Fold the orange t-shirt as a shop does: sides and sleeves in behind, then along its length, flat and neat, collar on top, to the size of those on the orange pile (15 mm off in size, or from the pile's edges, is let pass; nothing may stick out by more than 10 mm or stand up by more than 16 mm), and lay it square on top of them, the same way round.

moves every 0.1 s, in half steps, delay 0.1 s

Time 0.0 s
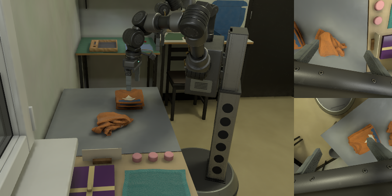C526 R523615648500600500472500404110e557539706 L487631541500600500472500404110e545553516

hold
B500500498
B500500492
B500500482
B500500473
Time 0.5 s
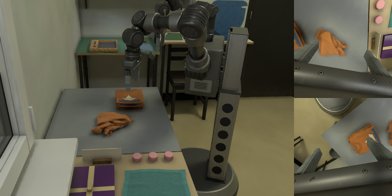C526 R523615649500600500471500404110e558539707 L485631542500600500471500404110e544553516

R499500504 L499500504 B500500464
B500500456
B500500448
L500498502 B500500442
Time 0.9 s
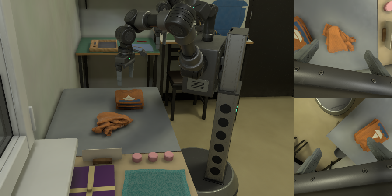C526 R525615658500600500460500408110e565539711 L476631556500600500460500408110e533553522

B500500436
B500500430
R502500502 L500500502 B500500425
L500500502 B500500421
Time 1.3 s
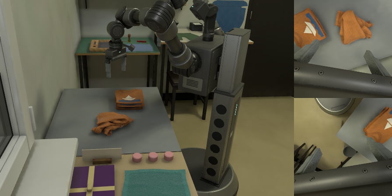C526 R532615674500600500441500419110e584539717 L461631585500600500441500419110e508553542

B500500418
B500500416
B500500415
B500500413
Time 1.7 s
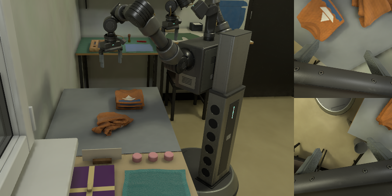C526 R543615689500600500423500436110e604539719 L453631620500600500423500436110e488553567

B500500415
B500500416
B500500420
B500500421
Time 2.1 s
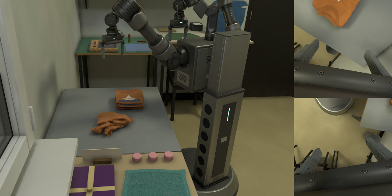C526 R558615702500600500410500456110e624539715 L454631656500600500410500456110e475553596

B500500426
B500500433
B500500439
B500500445
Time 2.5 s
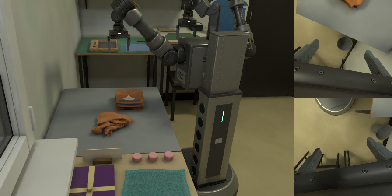C526 R573615709500600500403500475110e640539709 L462631686500600500403500475110e470553622

B500500452
B500500460
L500500498 B500500469
R498500498 B500500477
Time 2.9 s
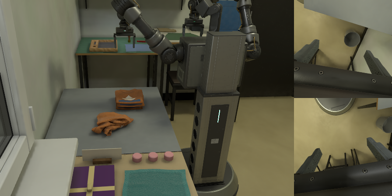C526 R581615712500600500401500486110e648539705 L468631701500600500401500486110e469553636

L498500498 B500500486
L496500497 B499500494
L498500498 B492500500
B480500501
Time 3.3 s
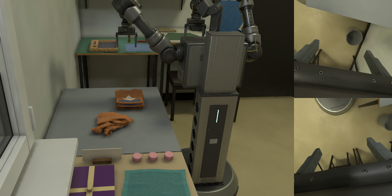C526 R584616712500600500401500490110e651539701 L470631705500600500401500490110e469553640

B466500501
R502496490 B454500501
B445500501
B439500500
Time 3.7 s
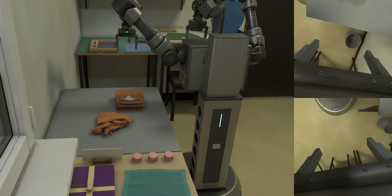C526 R585615694500600500401500489110e652539684 L472631686500600500401500490110e471553623

B436500500
B436500500
B439500501
B446500501
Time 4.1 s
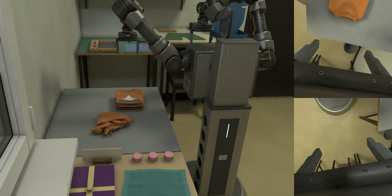C526 R588615667500600500401500489110e655539658 L475631660500600500401500490110e474553596

B455500501
B468500500
B481500500
B492500501
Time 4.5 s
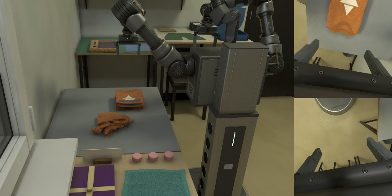C526 R589615652500600500401500489110e656539643 L476631644500600500401500489110e475553581

B499500505
B501500511
B501500519
B500500526
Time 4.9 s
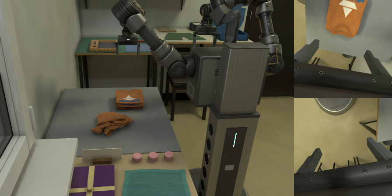C526 R588615653500600500401500487110e656539643 L475631643500600500401500487110e475553579

R498498498 L499498496 B500500533
B500500540
B500500546
B500500552
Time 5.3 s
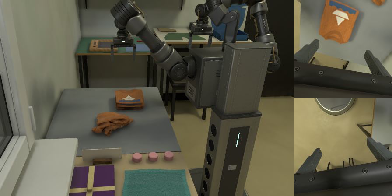C526 R580615650500600500403500477110e649539648 L469631628500600500403500477110e476553567

R500500498 L500500498 B500500557
B500500562
L500500498 B500500567
B500500572
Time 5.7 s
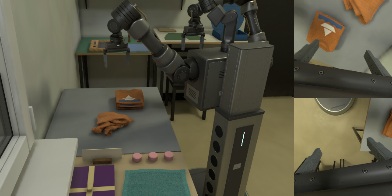C526 R566615643500600500409500459110e633539655 L461631600500600500409500459110e480553540

L500500498 B500500576
R500500498 B500500580
B500500581
B500500585
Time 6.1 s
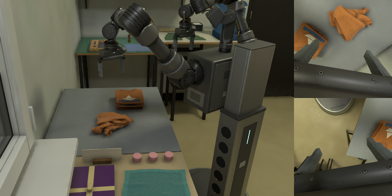C526 R552615632500600500421500439110e614539658 L459631566500600500421500439110e492553511

B500500587
B500500587
B500500589
R500498500 B500500589
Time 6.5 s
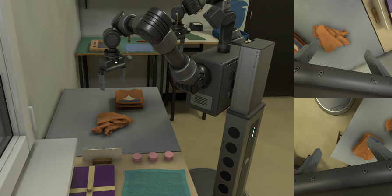C526 R539615616500600500439500421110e593539658 L466631529500600500439500421110e511553484

B500500587
B500500586
L502498500 B500500585
B500500583
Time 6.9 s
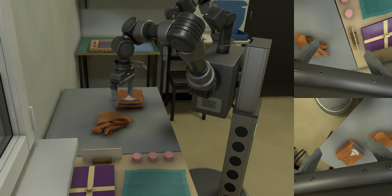C526 R532615600500600500457500410110e577539653 L480631499500600500457500410110e530553468

B500500580
B500500576
B500500571
B500500567
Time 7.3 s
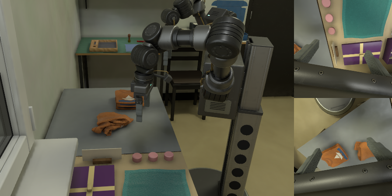C526 R528615580500600500481500402110e557539642 L503631470500600500481500402110e564553451

B500500563
L500500502 B500500557
B500500551
R500500502 B500500545
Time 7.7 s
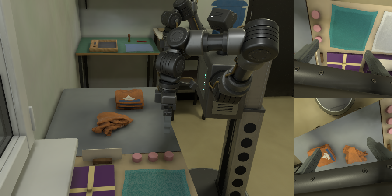C526 R528615568500600500497500400110e548539634 L521631455500600500497500400110e581553446

L498498502 B500500539
B500500533
R500500502 B500500526
B500500519
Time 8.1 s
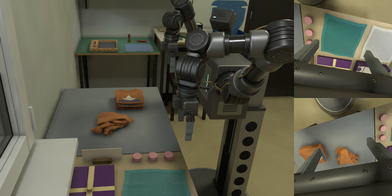C526 R529615559500600500509500400110e541539626 L535631446500600500508500400110e598553444

L500500502 B500500512
R500500502 L498500502
hold
hold
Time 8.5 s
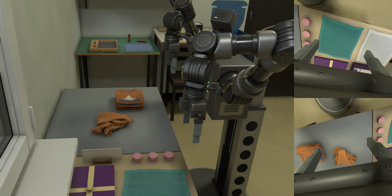C526 R530615557500600500511500401110e540539624 L537631444500600500511500401110e601553444

hold
hold
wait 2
L502500500502502502500
L502500498506502503500
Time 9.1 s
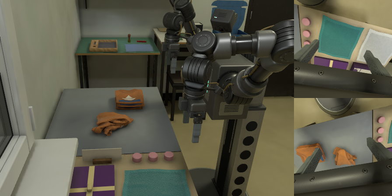C526 R530615558500600500511500401110e540539625 L537631445500600501510501401110e601553443

L505502497507504505500
L507502497509506507500
L507504497513506510500
L506504499514508512500
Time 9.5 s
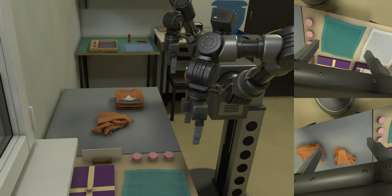C526 R530615558500600500511500401110e540539625 L538631444494600508506508401110e606558440

L504506499516510513500
L504508501518514515500
L501510504520516517500e537562461
L497510508521518522500e533572459
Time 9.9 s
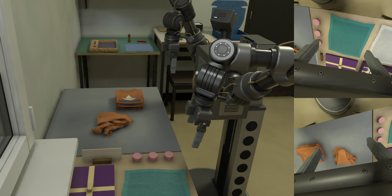C526 R530615558500600500511500401110e539539625 L539633444485597521495521402110e614568433

L492510511523522524500e527578458
L489512517522526526500e521582459
L482510523522530528500e510586461
L477508533522532530500e498590463
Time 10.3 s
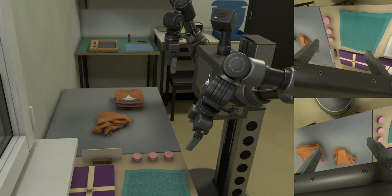C526 R530615557500600500511500401110e539539625 L537635447474589538476532408110e618581426

L470504538523536532500e488594464
L464500545521540534500e473594465
L459496552520542538500e460594469
L454490560518544539500e443590475
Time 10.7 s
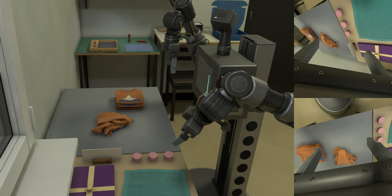C526 R530615557500600500511500401110e540539625 L531636455468574559445536425110e616600419

L449486567518548539500e423582478
L446486574516550539500
L438484585514550539500e393560495
L435488593511550534500e375546507
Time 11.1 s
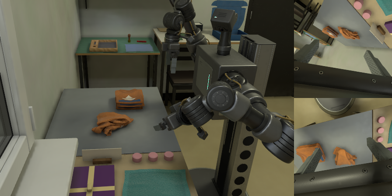C526 R530615557500600500511500401110e540539625 L520633469473557578414523454110e601617414

L429492602509550530500e364526517
L426504610506548523500e359508530
L427516616501544518500e356496538
L431528615494540513500e360480551
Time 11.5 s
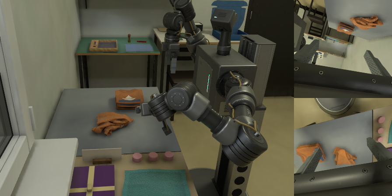C526 R530615557500600500511500401110e540539625 L503633494496549587400505493110e565623419

L440536612487536508500e369464560
L447542605483532507500e384452565
L454548596478528509500e397450575
L459548583474526510500e409442579
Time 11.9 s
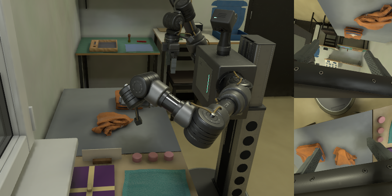C526 R530615558500600500511500401110e540539625 L492642516514559580402499518110e539614433

L464550571470524509500e420432584
L465548557466522513500e432426586
L467544541465520515500e443428588
L467538527463520514500e453428590
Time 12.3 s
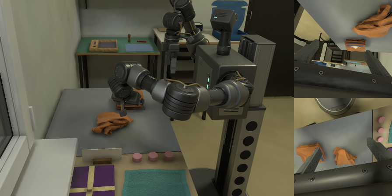C526 R530615558500600500511500401110e539539625 L484652529521577561406498535110e524600451

L464532512463518516500e466428588
L463524502463514518500e477430583
L463516492465514519500e485434579
L464508486467512517500e490442573
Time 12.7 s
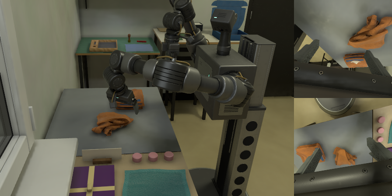C526 R530615558500600500511500401110e540539625 L478657530517590539411498546110e519589465

L463502480467510517500e495448570
L463494476469508515500e500452565
L468490475473508514500e503458557
L471486477478506513500e507464548
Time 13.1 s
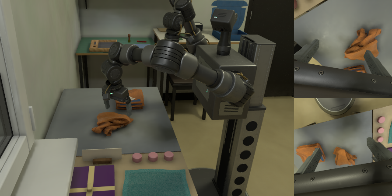C526 R530615558500600500511500401110e539539625 L469657525508599515415499553110e518575483

L475486480480506513500e506470541
L478486482482504509500e507476535
L486488486487502506500
L489490490491502505500
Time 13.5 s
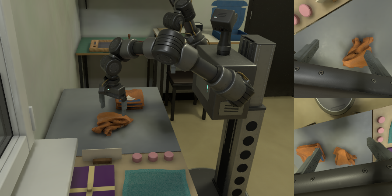C526 R530615558500600500511500401110e539539625 L465654522501600502417500556110e519570490

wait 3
L500500500
hold
R498502502500502500500
R493506505500508500500 L497502504500502500500
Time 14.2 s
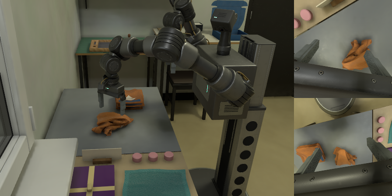C526 R530615558500600500511500401110e539539625 L464653521500600500417500556110e519570491

R488510510500514500500 L493502505500506500496
R481516515500520500500 L489504508500508500500
R475520518500526500496 L488506510500508500492
R472524522500530500500 L486506510500510502500
